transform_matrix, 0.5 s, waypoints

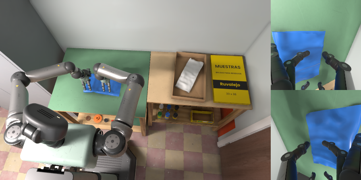R 629 -40 890, 40 0 -92, -92 4 -39, 34, tips 0 -26 145, 23 103 129, 0 25 147, -23 103 129. L 631 117 889, 40 -4 -92, 92 -3 40, 34, tips 0 27 145, 23 -102 129, 0 -25 146, -23 -103 129. Base. Camera -48 -402 2150, 42 10 -90, 10 -99 -6
right matrix: -0.039 -0.918 0.395 0.629 -0.999 0.043 0.001 -0.040 -0.018 -0.395 -0.919 0.890; gripper: 0.034; thumb: 0.000 -0.026 0.145; index: 0.023 0.103 0.129; middle: 0.000 0.025 0.147; ring: -0.023 0.103 0.129
left matrix: 0.042 0.917 0.397 0.631 0.999 -0.029 -0.038 0.117 -0.024 0.398 -0.917 0.889; gripper: 0.034; thumb: 0.000 0.027 0.145; index: 0.023 -0.102 0.129; middle: 0.000 -0.025 0.146; ring: -0.023 -0.103 0.129
base: 0.000 0.000 0.000

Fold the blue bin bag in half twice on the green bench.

right matrix: -0.039 -0.915 0.402 0.630 -0.999 0.040 -0.006 -0.038 -0.010 -0.402 -0.916 0.854; thumb: 0.000 -0.027 0.145; index: 0.023 0.102 0.130; ring: -0.023 0.102 0.130
left matrix: 0.039 0.914 0.404 0.634 0.999 -0.028 -0.033 0.115 -0.019 0.405 -0.914 0.853; ring: -0.023 -0.102 0.130
base: -0.001 0.000 0.000
